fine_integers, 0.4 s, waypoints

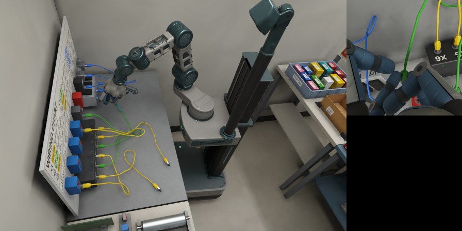R 560 -15 993, 35 -4 -94, 80 54 27, 33, tips 0 -31 128, -24 0 98, 0 21 155, -21 0 154. Base. Camera 415 835 1916, -15 -62 -77, -99 12 10
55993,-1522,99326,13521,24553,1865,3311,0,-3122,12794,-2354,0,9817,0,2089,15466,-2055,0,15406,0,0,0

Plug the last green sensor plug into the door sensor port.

60239,-1112,100543,10015,25501,2482,1916,0,-3131,12799,-2335,0,9841,0,1021,14924,-1014,0,14870,9,3,-4
